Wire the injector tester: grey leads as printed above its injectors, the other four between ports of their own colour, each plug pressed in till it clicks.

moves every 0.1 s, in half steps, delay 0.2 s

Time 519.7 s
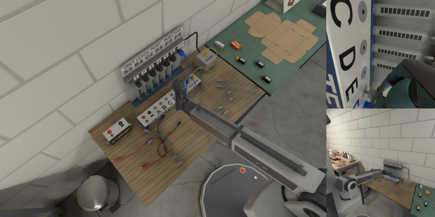C564 R531775421557556561428498569000t516543622i516566623m507533571r492529564l483531556e541736357

R503502503t502521490
R501498501
R500498500
R499500499
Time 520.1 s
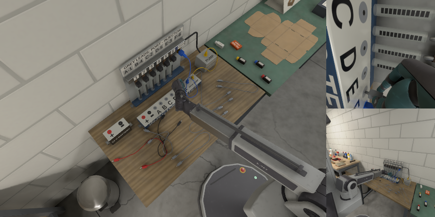C564 R531775421557556561428498569000t516543622i516566623m507533571r492529564l483531556e541736357

R499500499
hold
hold
R503504500501500501500t503525488i504474492m500499499
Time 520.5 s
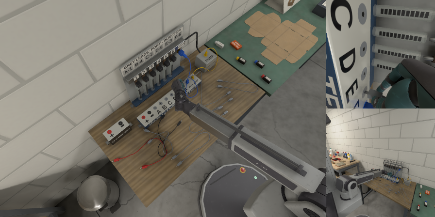C564 R530775421557556560428498569000t517543622i516566623m507533571r492529564l483531556e540735357

R504506499501500504500t505533480i506464486l501499501
R507510499503500506500t505534479i505462484
R508516500503500506500
R507516501
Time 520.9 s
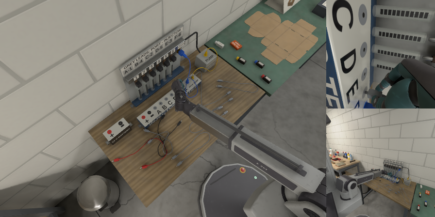C564 R530775421556556561428497569000t517544622i519567623m506533571r492529564l483531556e541736356

R506518503
R504520504
R504522504t505535477i507463485
hold
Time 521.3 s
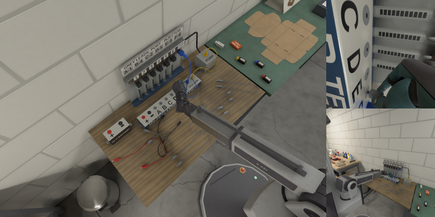C564 R531776420554556562428493569000t516544622i515566623m506533571r492529564l483531556e542738355

R506518506
hold
hold
R510514507
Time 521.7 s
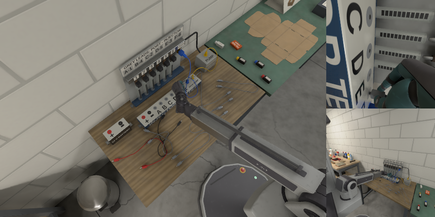C564 R530777420554556563428493569000t513546621i515568623m506533571r492529564l483531556e542739355

R513514510
R507514507
R501512501
R506510503
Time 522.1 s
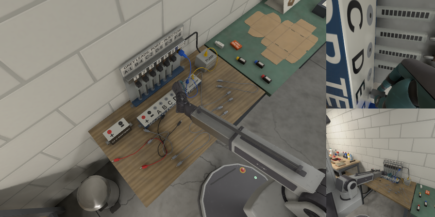C564 R531778420554556563428493569000t513546621i515568623m506533571r492529564l483531556e542739356

R511510508
R506510506
R501512501
R503514503
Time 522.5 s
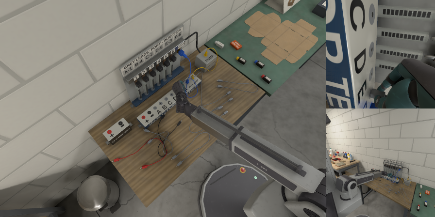C564 R531778420554557562428493569000t513547621i515568623m506533571r492529564l483531556e543739356

R507514504
hold
Rt508532480
hold
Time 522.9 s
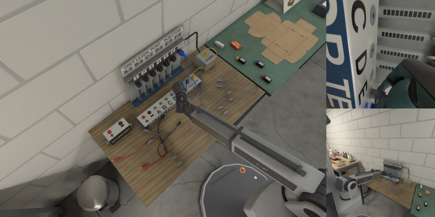C564 R531779420554556562428493569000t512547621i515569623m506533571r492529564l483531556e542740355

R506512506
Rt506525486i505469491m501499499
R501504504t502509496i501489498m500500499r500500499
R499498504t500499500i499500500m500500499r500499500l499500500
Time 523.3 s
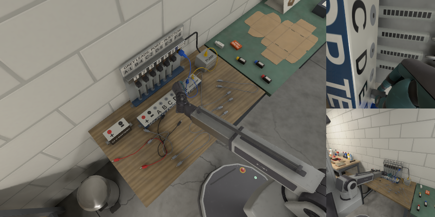C564 R531779420554556562428493569000t512547621i515569623m506533571r492529564l483531556e542740356

R494498506i498501500m500500499r499500500l500500499
R496498507m500500499r500501500l501500500
R493498504t500501499i500501500m501500500r500501500l501500500
R490498501t500500499i500503500m501500500
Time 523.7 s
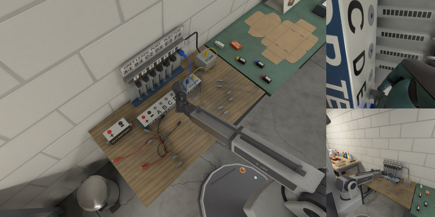C564 R530778420554557562428494569000t512544621i515569623m506533571r492528564l482531556e542739356

R483498494t501494499i500506500m500500504r500500503l500500502
R480494486t502488499m500501505l500500509
R482482470497500503500t503484499m500502511r499501510l500500507
R492470458493498504500t502489500i499500500m500501507l500501509
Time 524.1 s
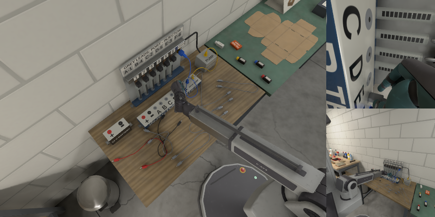C564 R529778421555557562428494569000t512539622i515571623m507533571r492529565l483531556e540739356

R517464443476490510500t501496501i500498500m500502505r499502506l500501506
R542468435460482517500i500497500m500501503r500501503
R564474436452478523500i500497500m500501503r500501503l500501502
R572482445446476525500i500497500m500501505l500501502
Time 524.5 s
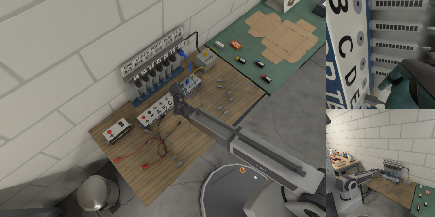C564 R527773411551563559426497567015t515525621i515575623m507535581r491530575l483531566e541731349

R574488455443476525500i500497500l500501502
R572492465442476527500i500497500l500501503
R571500472443476528500
R566504482443474528500
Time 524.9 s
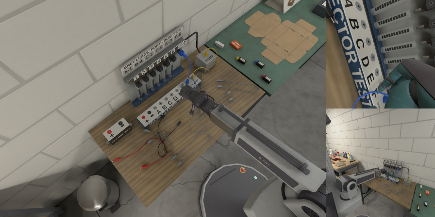C564 R540770398531588537416506554013t515526622i515571623m507536586r491531578l482532569e565716349

R564508490443474525500
R559514497443476525500
R551522503446478525500
R544526510450478524500
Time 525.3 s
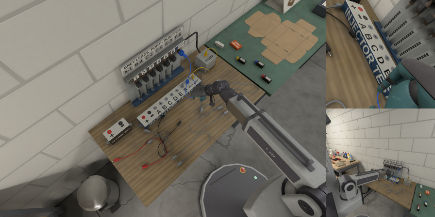C564 R553771392509600502407508535012t515526622i515569623m507537587r491531579l482532570e587713363

R534532514459482518500
R524540516469486514500
R513538510482492507500
R506532506
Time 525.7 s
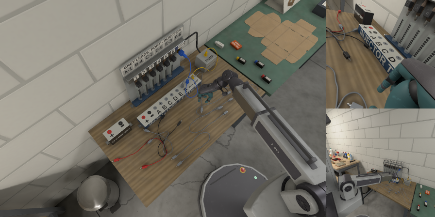C564 R562776392496595469402502519012t515526622i515569623m507537587r491531579l482532570e600722383

R503520503
hold
hold
hold
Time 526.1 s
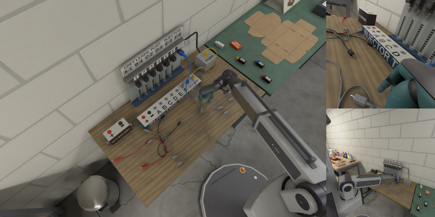C564 R563782392494592461401500515012t515526622i515569623m507537587r491531579l482532570e602730388

R499504487t500502500i500498500
R497510475
R496518470500498500500i500499500
R497526475
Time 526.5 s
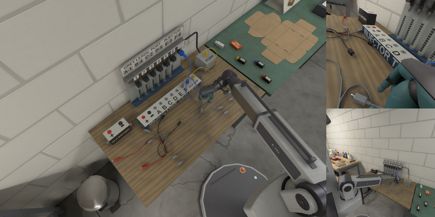C564 R563783392494592461401500516012t515526622i515569623m507537587r491531579l482532570e602730388

R497528483
R500528492
R500520497
R500514500
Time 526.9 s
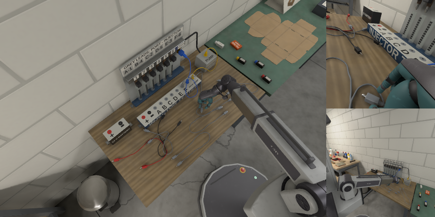C564 R563788386494592461401500515009t515527622i515568623m507537587r491531579l482532570e601734383

hold
hold
hold
Rt500504500i500496500
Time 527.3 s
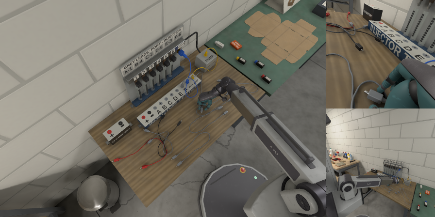C564 R563791385494592461401500515009t515528622i515568623m507537587r491531579l482532570e601737382

Rt500506499i501494499
R501502501499498501500
Rt500505500
Ri500501500
R499500501t499503500i499503500
Rt499504500
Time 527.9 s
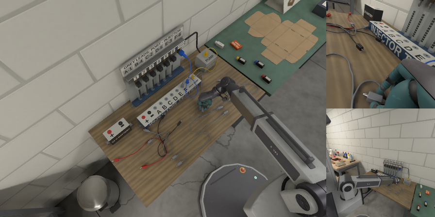C564 R563791385494592461401500514001t515533622i516562622m507537587r491531579l482532570e601737383

Rt499505500i499502501
Rt500505500i500502501
Rt500505500i500507501
hold
